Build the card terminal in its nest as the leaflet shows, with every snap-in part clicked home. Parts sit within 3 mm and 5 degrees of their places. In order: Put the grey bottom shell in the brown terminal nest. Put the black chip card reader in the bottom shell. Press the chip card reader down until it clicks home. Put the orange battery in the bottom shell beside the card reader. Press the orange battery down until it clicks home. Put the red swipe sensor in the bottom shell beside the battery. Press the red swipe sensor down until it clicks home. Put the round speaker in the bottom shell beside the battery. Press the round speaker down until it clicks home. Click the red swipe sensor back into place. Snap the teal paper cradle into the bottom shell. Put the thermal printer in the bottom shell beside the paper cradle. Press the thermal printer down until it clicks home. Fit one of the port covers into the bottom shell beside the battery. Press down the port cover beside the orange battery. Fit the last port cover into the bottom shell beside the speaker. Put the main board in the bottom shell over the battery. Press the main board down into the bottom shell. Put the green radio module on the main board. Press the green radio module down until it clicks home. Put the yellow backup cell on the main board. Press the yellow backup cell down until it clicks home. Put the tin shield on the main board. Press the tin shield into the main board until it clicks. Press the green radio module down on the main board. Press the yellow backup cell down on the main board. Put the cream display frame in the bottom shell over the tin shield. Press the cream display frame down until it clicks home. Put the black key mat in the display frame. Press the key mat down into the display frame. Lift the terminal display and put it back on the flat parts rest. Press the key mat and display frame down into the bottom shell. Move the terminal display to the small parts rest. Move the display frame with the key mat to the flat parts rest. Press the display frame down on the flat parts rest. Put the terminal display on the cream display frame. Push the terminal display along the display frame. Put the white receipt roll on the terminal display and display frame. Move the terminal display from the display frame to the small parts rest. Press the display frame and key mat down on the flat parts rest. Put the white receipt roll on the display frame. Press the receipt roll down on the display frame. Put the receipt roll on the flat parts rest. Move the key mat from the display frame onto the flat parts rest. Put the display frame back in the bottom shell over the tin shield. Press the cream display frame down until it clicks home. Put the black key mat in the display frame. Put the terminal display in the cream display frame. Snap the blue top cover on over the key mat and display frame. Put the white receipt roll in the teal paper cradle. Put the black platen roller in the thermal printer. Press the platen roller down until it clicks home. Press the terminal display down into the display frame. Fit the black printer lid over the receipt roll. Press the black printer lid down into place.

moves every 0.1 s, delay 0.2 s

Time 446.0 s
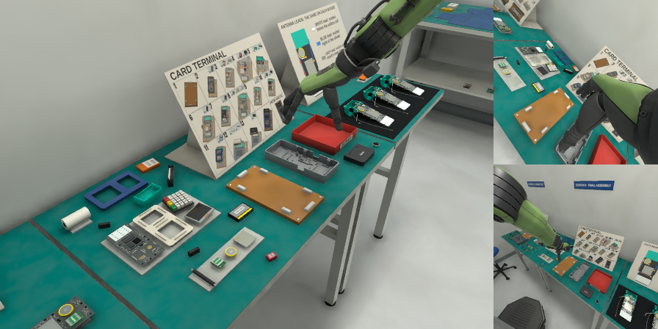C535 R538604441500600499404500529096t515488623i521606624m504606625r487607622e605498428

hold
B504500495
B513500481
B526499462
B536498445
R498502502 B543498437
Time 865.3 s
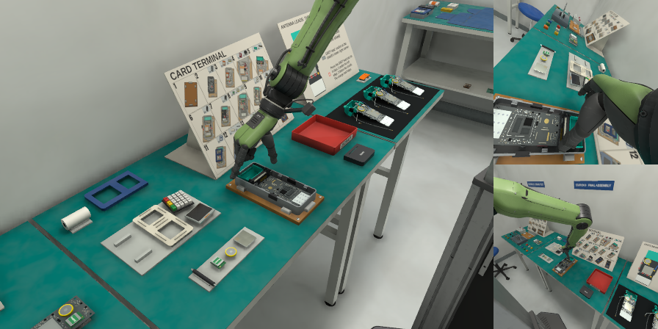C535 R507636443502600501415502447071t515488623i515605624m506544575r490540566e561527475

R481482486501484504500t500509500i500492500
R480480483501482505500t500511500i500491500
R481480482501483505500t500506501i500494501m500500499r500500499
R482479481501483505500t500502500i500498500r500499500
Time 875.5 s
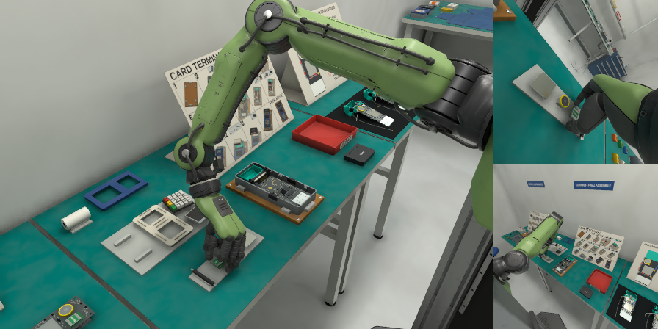C535 R487652385479594474579500438022t515521625i515573626m506543574r490540566e512548435

Rt501507498i501494498m500500497r500500497
Rt501508498
Rm500500497r500500497
Rm500500497r500500497
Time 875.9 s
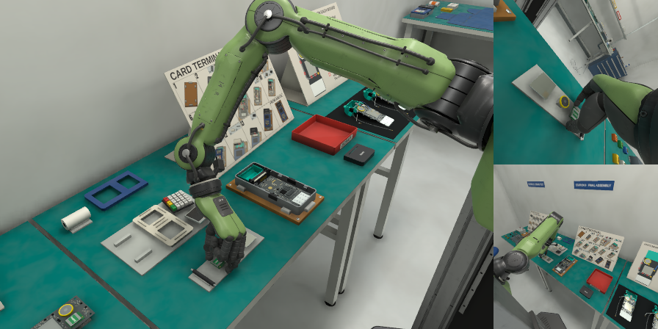C535 R487652385479594474579501438022t515521625i515572626m506543573r490540565e512548435

hold
Ri501494499m500500498
Rt501505499i501496499m500500501r500500501
Rt500502499i500499499m500500504r500500504
Rt500501500i500500499m500500506r500500505
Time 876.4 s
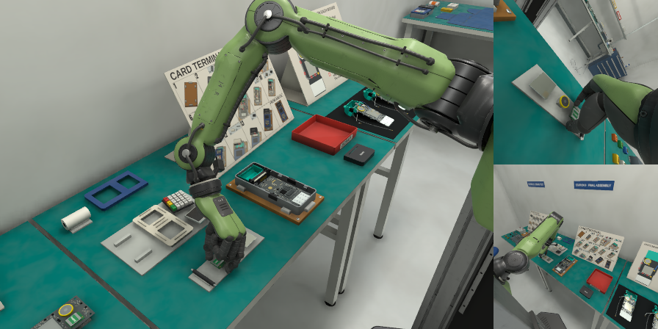C535 R487652385479594474579500438022t515521625i515572626m506543568r490540561e512548435

Ri500499500
Ri500500501
Rt501501500i500499501
hold
R500499500t501501499
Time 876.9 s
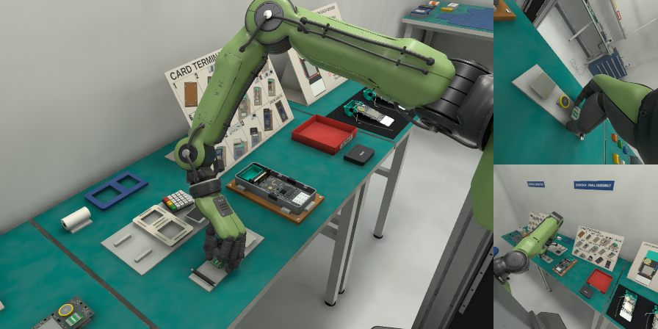C535 R487652385479594474579501438022t514521625i515573626m506543574r490540566e512548435

hold
R500499500
hold
R500499500500500501500i500500499
Rt500501500
hold
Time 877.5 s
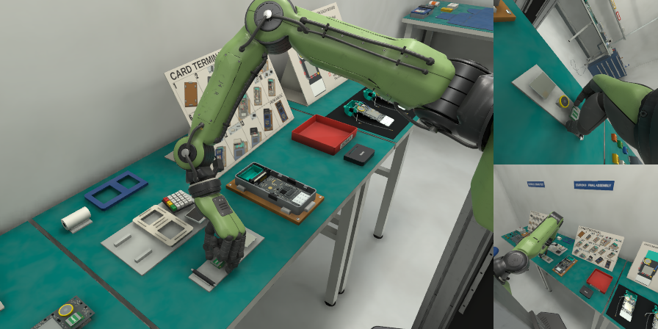C535 R487651385479594473579500438022t515521624i515572626m506543574r490540566e512548435

Rt500503500i500496500
Rt500511500i500489500
Rt500500501i500500501
Rt500501500i501498499m500500498r500500499
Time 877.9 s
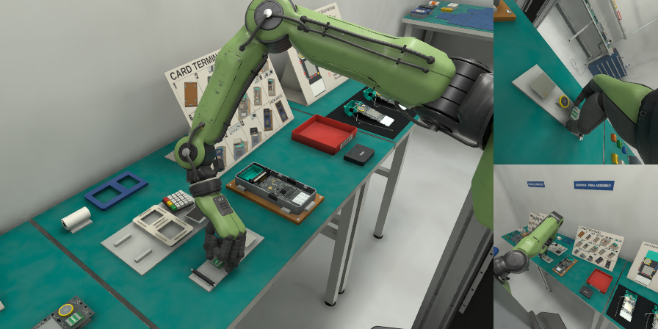C535 R487651385478594473579501438020t515523624i515571625m506543575r490540566e512548435

Rt500500499i501499499m500500497r500500497
Rt500507499i500492499m500500497
Ri500492499m500500497r500500497
Rm500500497r500500497
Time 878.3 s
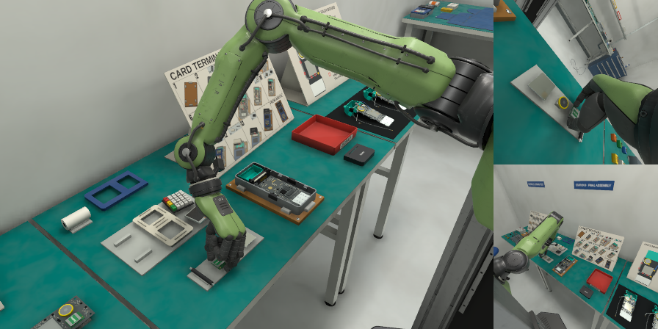C535 R487651385478594473579501438014t515527624i516569625m506543572r490540564e512548435

Rm500500497
Ri500497499m500500497r500501498
Rm500500499
Rr500501500
hold
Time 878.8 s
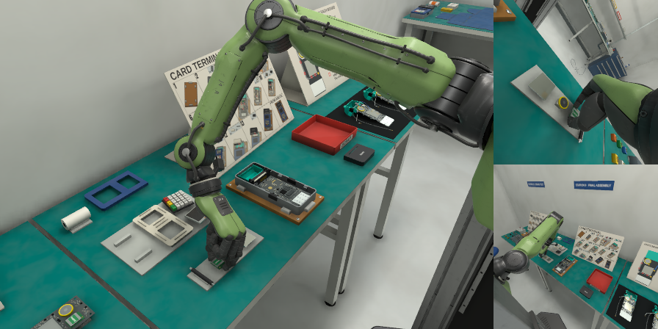C535 R487651385478594473579501438011t515529624i515566625m507544568r490541560e512548435

hold
R501496499e500495499
R501489499e500489499
R500485500e500485499
R500488500
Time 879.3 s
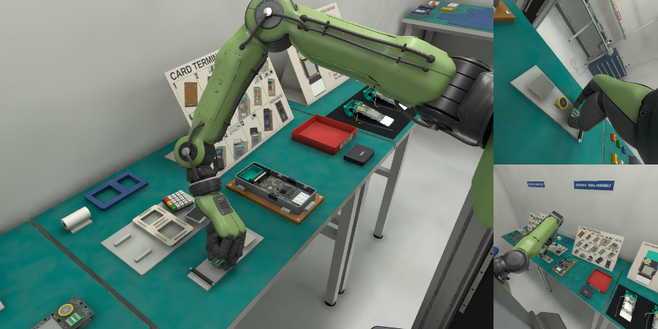C535 R487650385478594473579501438011t515529624i515566625m507544568r490542560e512547435

hold
hold
R500500500
hold
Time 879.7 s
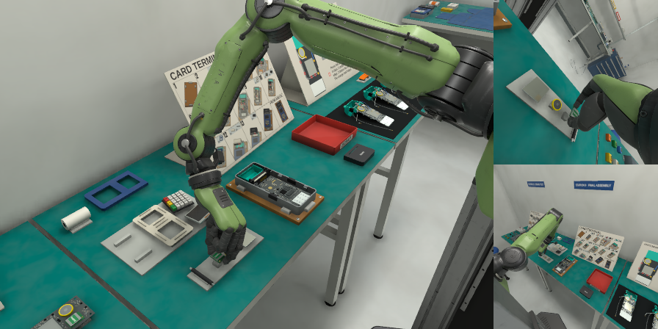C535 R487646385478594473579501438011t515529624i515566625m507544568r490542560e512543435

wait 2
R500496500e500496499
R500491500e500491499
R501486500e500485499
R501482500e500481499
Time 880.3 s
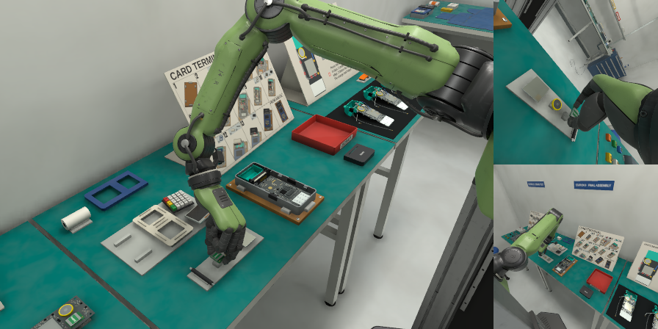C535 R487646385478594473579501438011t515529624i515566625m507544568r490542560e512542435

R501477500e500478500
R500473501e500476500
R501471501e500475500
R501472501e500476499
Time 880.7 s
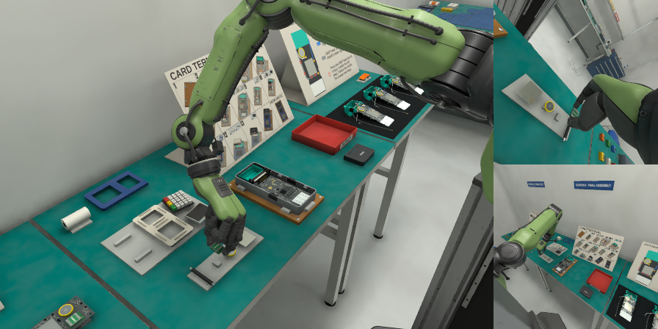C535 R487639385478594473579501438011t515529624i515566625m507544568r490542560e512535435

R501475500501500501500e500476499
R501475501e500476499
R501475501e500477500
R501475501e500477500
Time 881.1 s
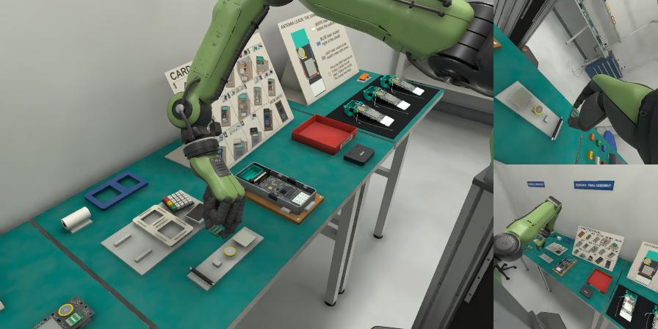C535 R487627385479594473579500439011t515529624i515566625m507544568r490542560e513525435

R501476501e500477500
R502476501e500477500
R501475501e500477500
R501474500e500477500
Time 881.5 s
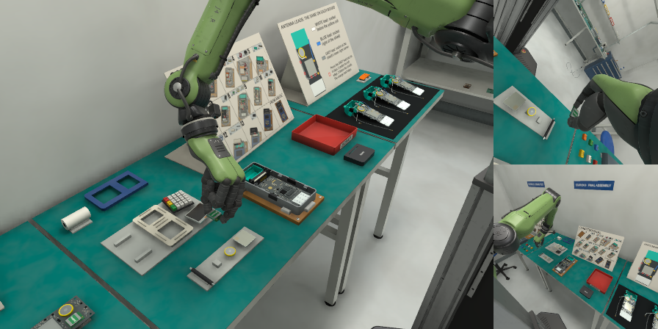C535 R487618385479594473579500439011t515529624i515566625m507544568r490542560e512515435

R501474500e500476500
R502476501e500477500
R501476501e500477500
R501476501e500477500
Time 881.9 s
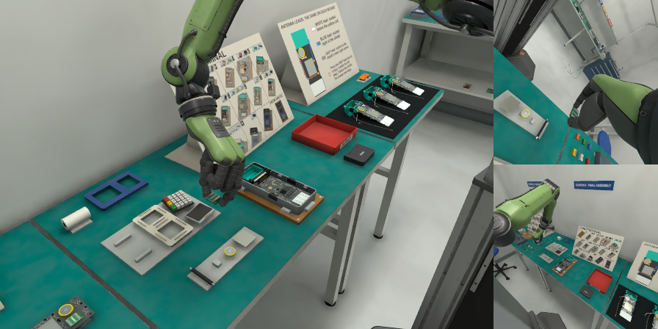C535 R487607385479594473579500439011t515529624i515566625m507544568r490542560e512505435

R501475501e500477500
R501475501e500477500
R501475501e500477500
R501476500e500477500
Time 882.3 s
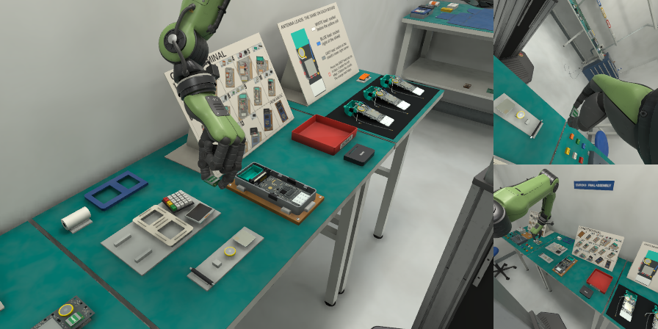C535 R487598385479594473579500439011t515529624i515566625m507544568r490542560e512495435

R501480500e500478500
R501485500e500482500
R501491500
hold
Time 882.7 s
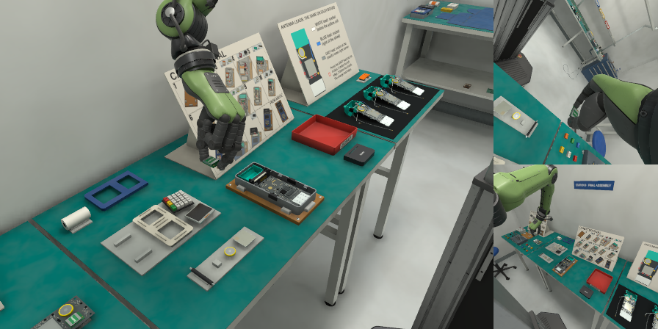C535 R487588385479594473579501439011t515529624i515566625m507544568r490542560e512485435

R500499500
hold
hold
R498501502500503501500
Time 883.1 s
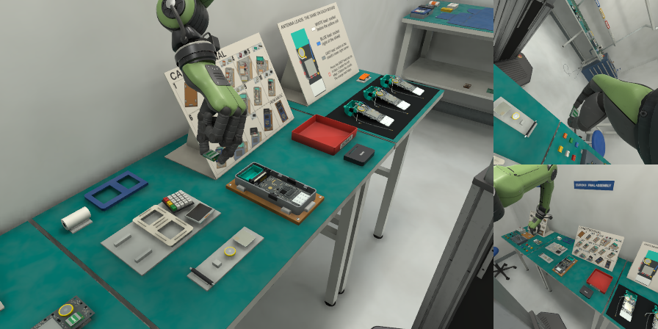C535 R487586385478594474579501438011t515529624i515566625m507544568r490542560e512482435

R494504504500507501500
R491507507500512502500
R489509509500516503500
R488509510500517503500
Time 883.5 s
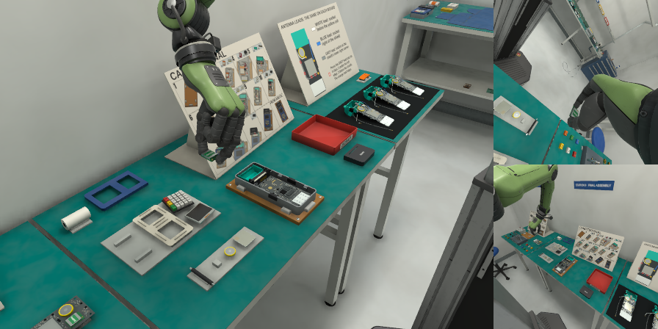C535 R486587386476594475576502435011t515529624i515566625m507544568r490542560e513483437

R488510510500517503500
R488510509500517503500
R488509510499517502500
R489509511499517502500
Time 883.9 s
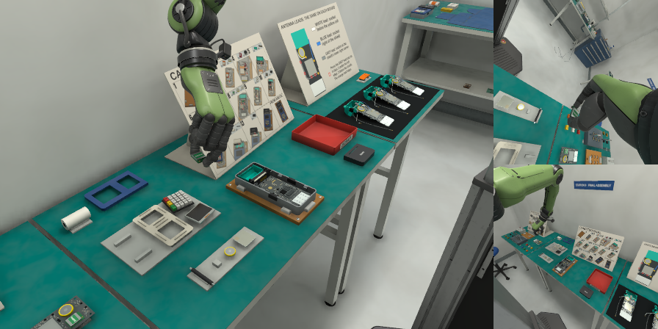C535 R481591390468593481559504419011t515529624i515566625m507544568r490542560e515487443

R490509512499518502500
R492509512499517502500
R492509512499517501500
R493509513499517501500
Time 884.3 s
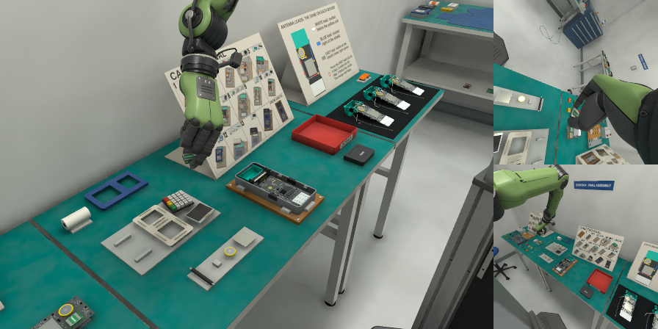C535 R477595395461592489537505407011t515529624i515566625m507544568r490542560e519492450

R493509513499517501500
R494509513499517501500
R495509514499517501500
R496509514499517501500
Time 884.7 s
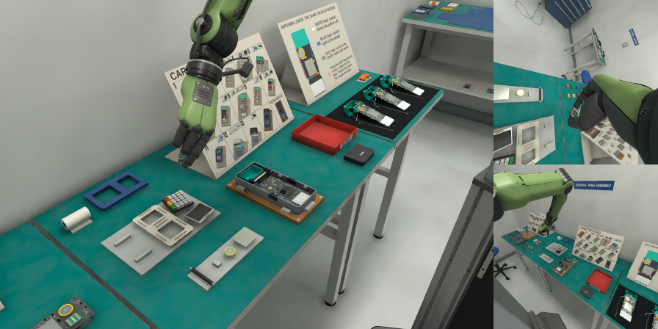C535 R474599400459591498513503401011t515529624i515566625m507544568r490542560e523497455

R497509514499518501500
R497509515498518500500
R498510516498517500500
R499510516498517500500
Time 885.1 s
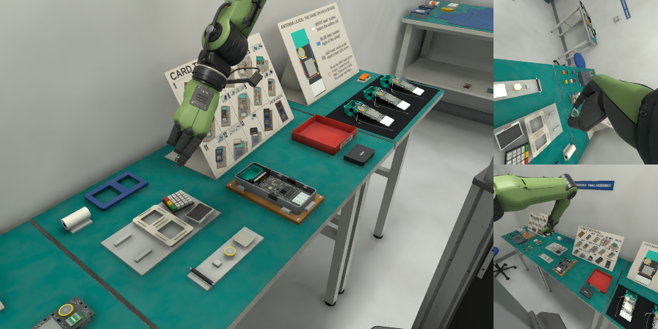C535 R472603406458591507488502401011t515529624i515566625m507544568r490542560e527503460

R501510516499517500500
R501510515499517500500
R502509515498517500500
R502509515498517500500
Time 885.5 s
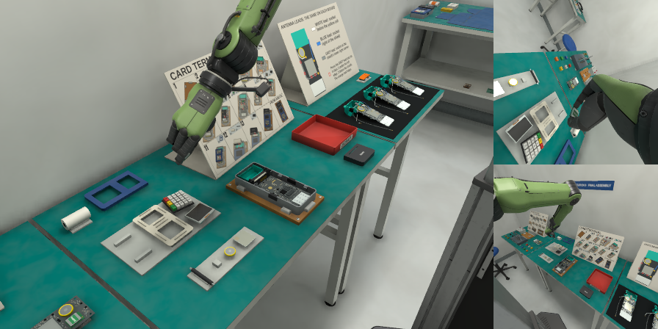C535 R472607413461591514463499407011t515529624i515566625m507544568r490542560e532509464

R503508514498516500500
R502506509499510500500
hold
hold
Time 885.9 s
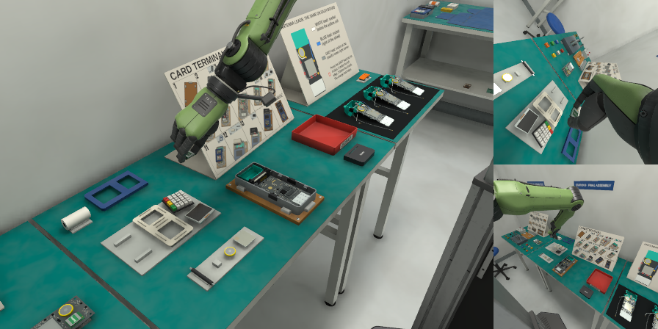C535 R473611419466592521442497419011t515529624i515566625m507544568r490542560e536514467

hold
hold
R503504506499507500500
R506509513498514500500
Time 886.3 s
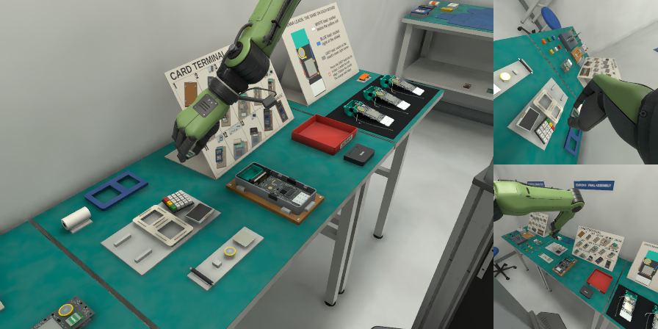C535 R473611420466592521440497420011t515529624i515566625m507544568r490542560e537515468

R508511516498517500500
R509510515498517500500
R510510514498517499500
R510510514498518499500
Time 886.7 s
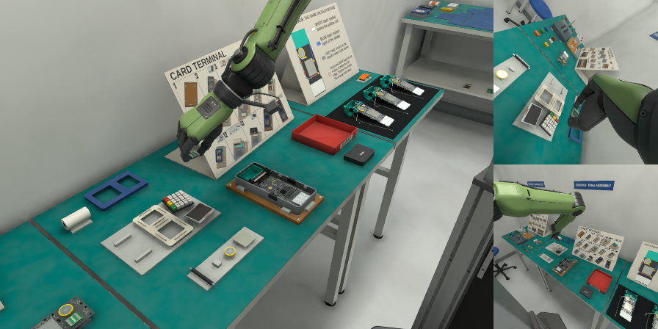C535 R475614424470592525428495431011t515529624i515566625m507544568r490542560e541519469

R511510514498517500500
R513511513498517500500
R514511512498517499500
R515511512498517499500
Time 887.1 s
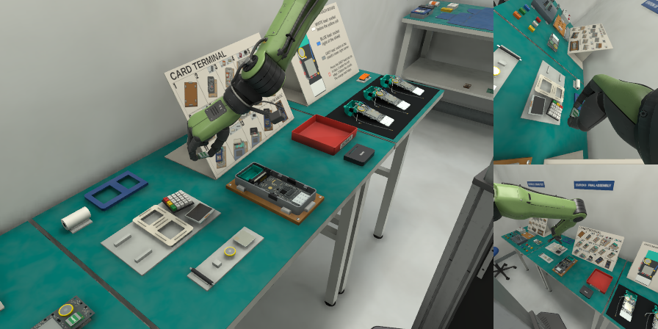C535 R479619429478593528413494451011t515529624i515566625m507544568r490542560e546525471

R515510512499517499500
R516510512499517499500
R517510511499517499500
R519511510499518499500
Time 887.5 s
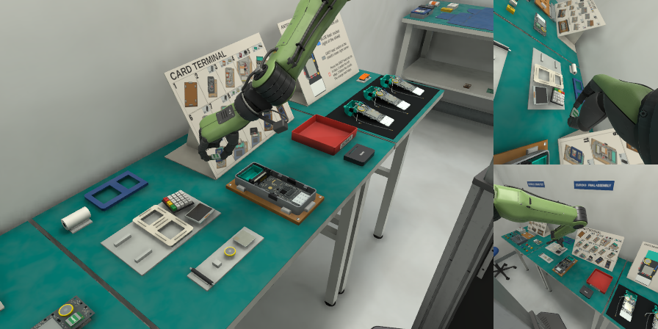C535 R485623434486594530404494474011t515529624i515566625m507544568r490542560e552532472

R520511508499518499500
R521511506499517499500
R522510505499517499500
R523510506499517499500
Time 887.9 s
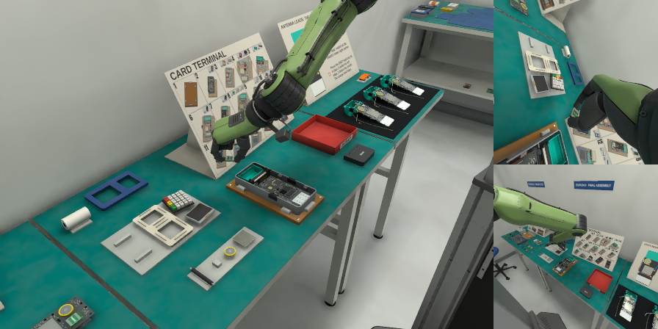C535 R492628438495595531400495500011t515529624i515566625m507544568r490542560e558539471

R524510506500517498500
R525510505500517498500
R526510503500517498500
R526509502500517498500
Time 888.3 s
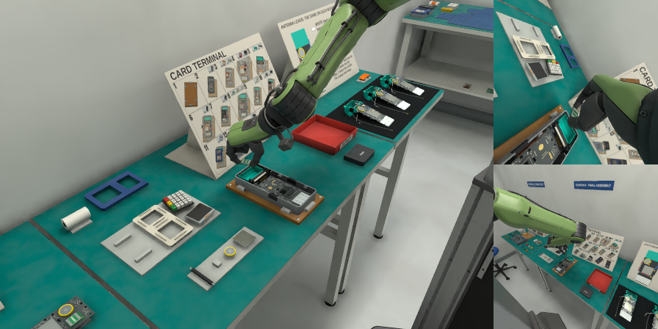C535 R502632440505595529403497524011t515529624i515566625m507544568r490542560e565546470

R527509501501517498500
R527509501501517498500
R524507500501514498500
R518505499501510498500
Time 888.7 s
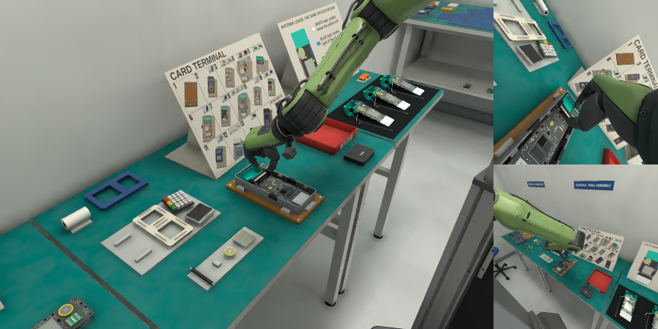C535 R512636441514595527412500547011t515529624i515566625m507544568r490542560e571552467

R509502498500505499500
R503501499
hold
R500500500
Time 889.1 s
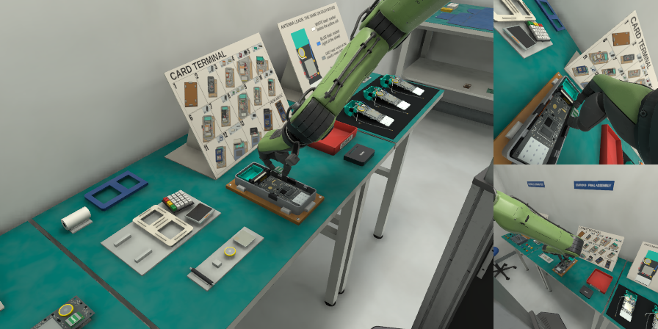C535 R520638441520595525420501560011t515529624i515566625m507544568r490542560e575556465

hold
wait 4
R499496500501500500500
R498493500
R497492500501499501500
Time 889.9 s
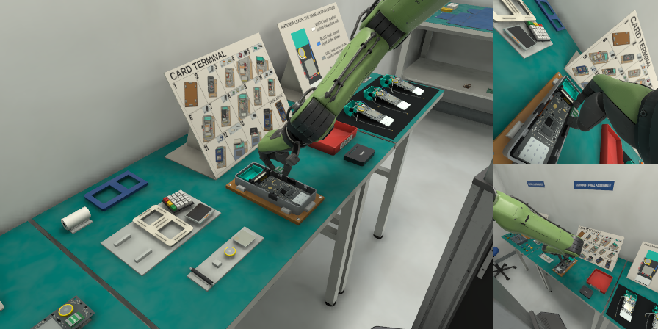C535 R520638441520595525420501560011t515529624i515566625m507544568r490542560e575556465

R498493500501499500500
R499496500501499500500
hold
hold
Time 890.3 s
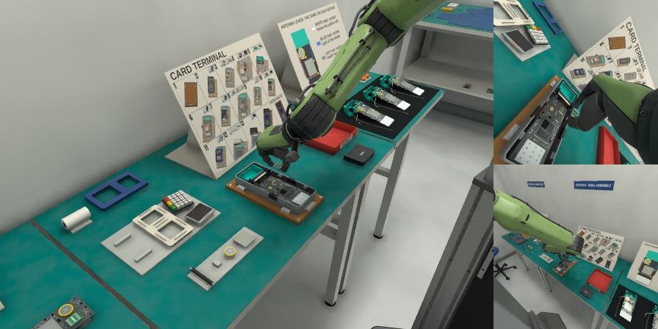C535 R519635441519594527419500559011t515529624i515566625m507544568r490542560e574555466

hold
R500502500
R500509500e500509500
R500517500e500517500
R501521500e500522501
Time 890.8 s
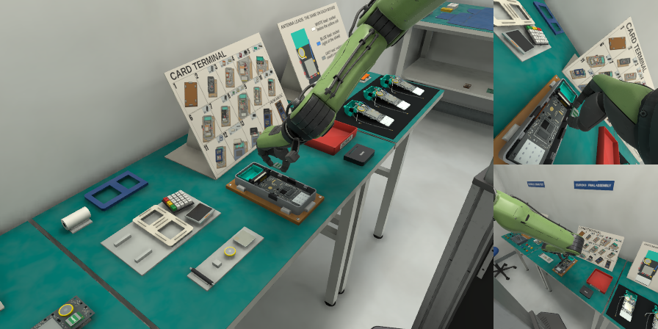C535 R519635441519594527419500559011t515529624i515566625m507544568r490542560e574555466

R500518500e500519500
R500511499
hold
hold
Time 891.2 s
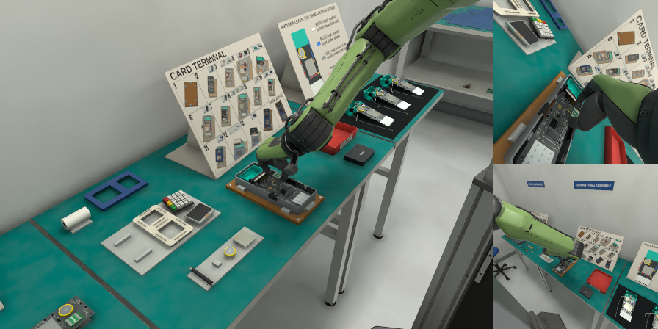C535 R519643442519594527419500559011t515529624i515566625m507544568r490542560e574562466

hold
hold
hold
R500501500e499502501
R501502500
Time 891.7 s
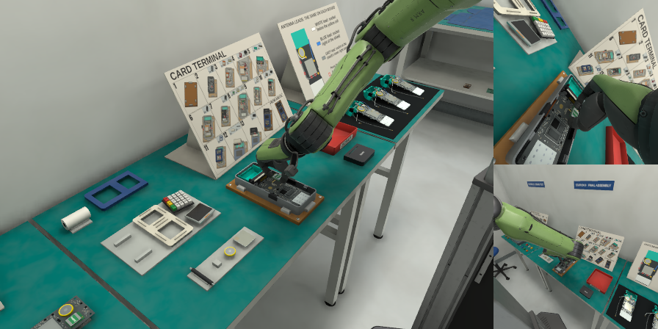C535 R519644441519594527419500559011t515529624i515566625m507544568r490542560e574563466

R501503500
R500502500e500503500
hold
hold
